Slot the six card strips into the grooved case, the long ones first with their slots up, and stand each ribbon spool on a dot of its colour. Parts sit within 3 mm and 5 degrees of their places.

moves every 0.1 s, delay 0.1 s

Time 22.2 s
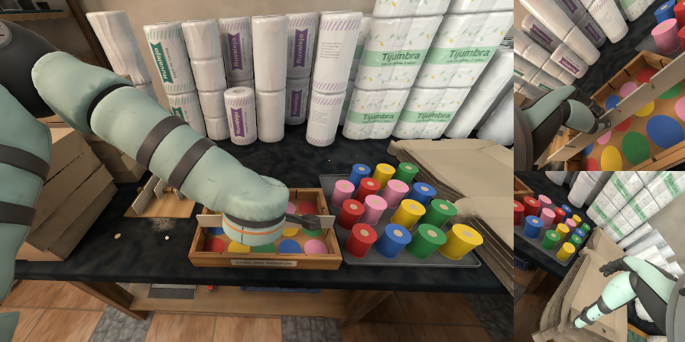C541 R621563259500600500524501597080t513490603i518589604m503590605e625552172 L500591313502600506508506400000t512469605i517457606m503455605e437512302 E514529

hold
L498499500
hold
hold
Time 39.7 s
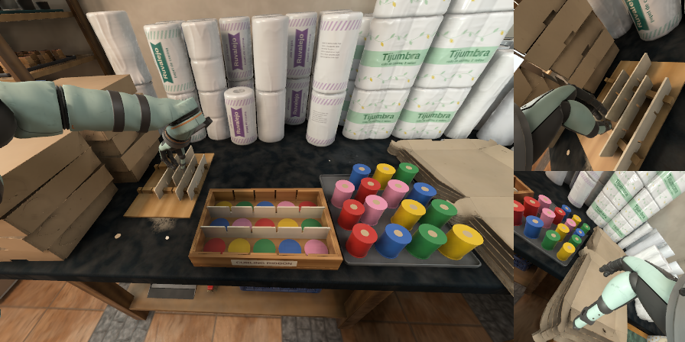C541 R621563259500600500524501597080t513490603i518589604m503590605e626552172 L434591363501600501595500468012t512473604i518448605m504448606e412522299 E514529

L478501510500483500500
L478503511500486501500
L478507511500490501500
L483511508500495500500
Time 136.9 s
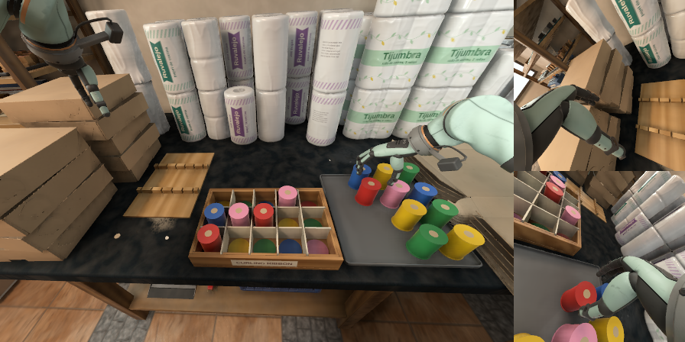C541 R572590340500600500423500564059t513503605i518575606m503576606e614558259 L414539349500600500572500431080t512510603i518411604m503410605e389512272 E514529

hold
hold
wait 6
R500507499
R499515499t500502500i500498500m501497500
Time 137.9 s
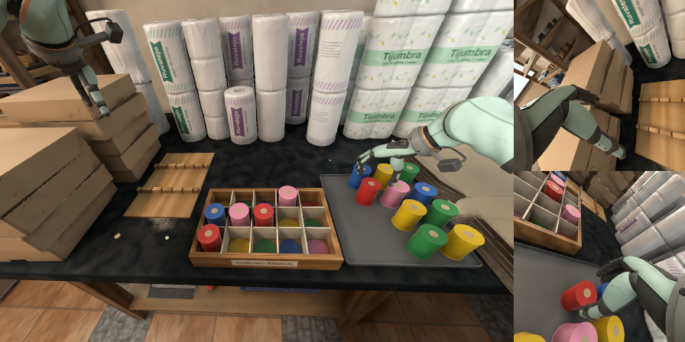C541 R572590340500600500423500564059t513503605i518575606m503576606e614558259 L414539349500600500572500431080t512510603i518411604m503410605e389512272 E514529

R499517499t500504500m501499500
R500515499t501517499i500489500m500494499
R500508499t500502500i500498500m500497500
R500502499t501514498i500490499m500493499
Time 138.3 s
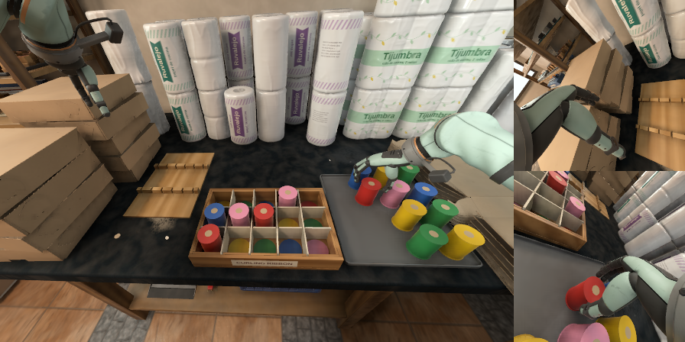C541 R572597341500600500423500564051t513509605i518572606m504573605e614562258 L414539349500600500572500431080t512510603i518411604m503410605e389512272 E514529

Rt499494500i500503500m500501500
Rt500498500i500501500m500498500
Rt500506500i500495500m500498500
Rt502525495i499483497m500491499
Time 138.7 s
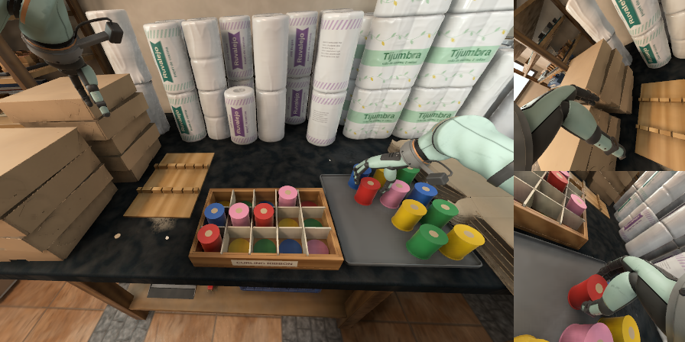C541 R572598341500600500423500564045t513511605i518569606m504569605e614562259 L414539349500600500572500431080t512510603i518411604m503410605e389512272 E514529

Rt503538487i499474494m500487497
R500496498t504538485i499473492m500486496
R500487498500501500500t503534488i499475494m501487497
R499476498500502500500t502528492i500480496m501489498e500485502
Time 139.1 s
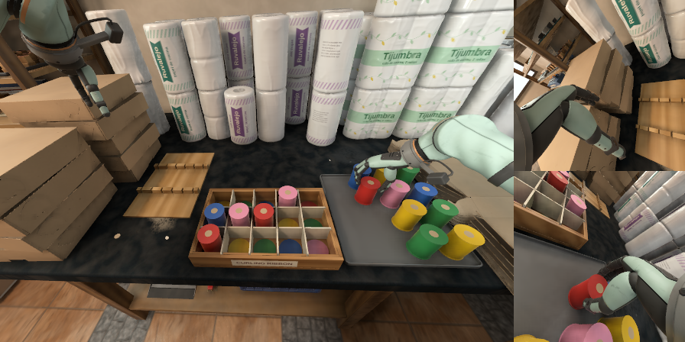C541 R572597341500600500423500564039t513515604i517567605m503568605e614562258 L414539349500600500572500431080t512510603i518411604m503410605e389512272 E514529

R494462498501504500500t501521495i500485497m501492498
R486453496501506501500t500515497i500489498m500494499
R472457493500508501500t500511498i499491499m500496499
R460468491499509500500t500508499i499494500m500497500
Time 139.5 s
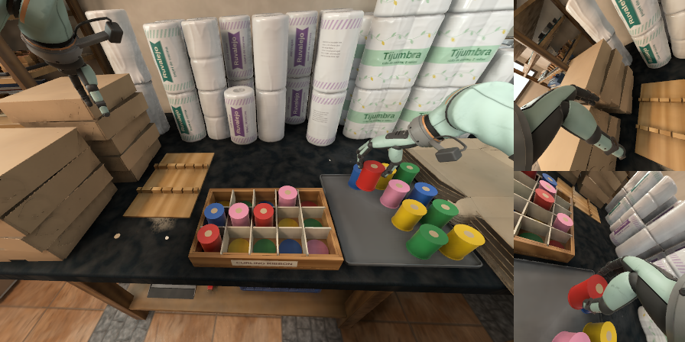C541 R565579339500600500430500571041t513514605i518567605m503568605e614550259 L414539349500600500572500431080t512510603i518411604m503410605e389512272 E514529

R452481491500508500500t500507499i500495500
R447492490500507500500t500507499
R447498489500508500500t501511498i500493499m500496499
R450500489500508501500t501516497i499489498m500494498
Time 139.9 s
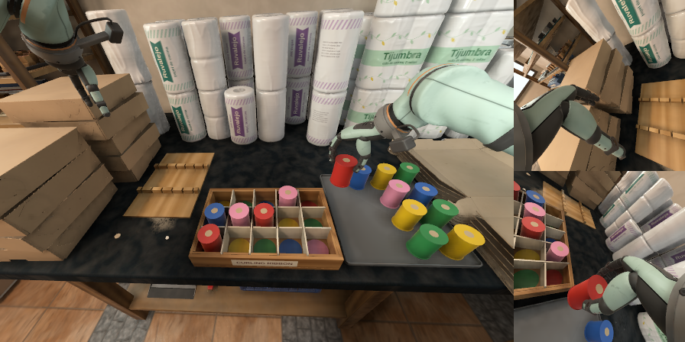C541 R545574336501600500438500578041t513513604i518567606m503568606e609545264 L414539349500600500572500431080t512510603i518411604m503410605e389512272 E514529

R462504492500505501500t502519497i499488498m500493499
R477507494t502520496i499487498m500493499
R490504496
R498500498t501518496i499489498
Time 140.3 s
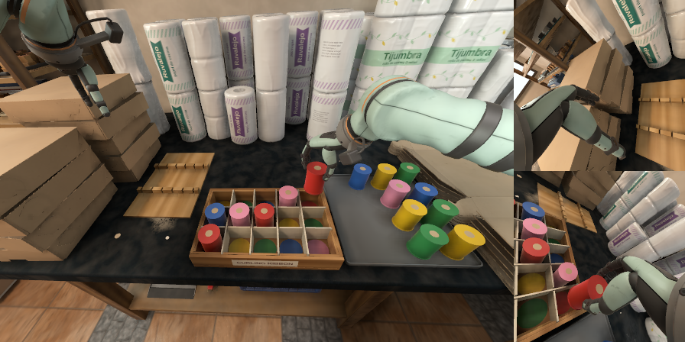C541 R530577333500600500443500582040t513514604i518566605m503567605e602544269 L414539349500600500572500431080t512510603i518411604m503410605e389512272 E514529

Rt501516497i500490499m501495499
Rt501515498i500491499
Rt501514498
Rt501513498i499491499m500495499
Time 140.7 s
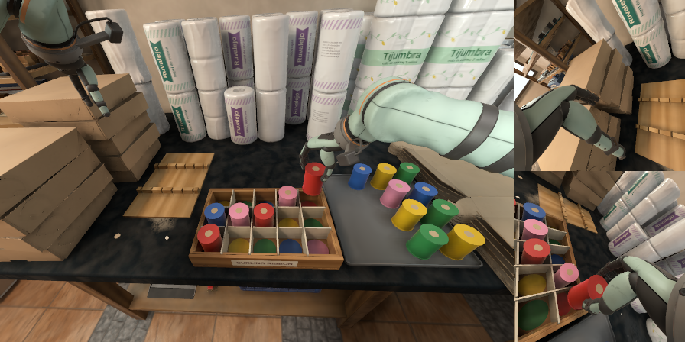C541 R530577333500600500443500582041t513513605i518566605m504567605e602544270 L414539349500600500572500431080t512510603i518411604m503410605e389512272 E514529

Rm500496499
Ri499492499
R501499499
R501505498t501514498i500491499m500495499
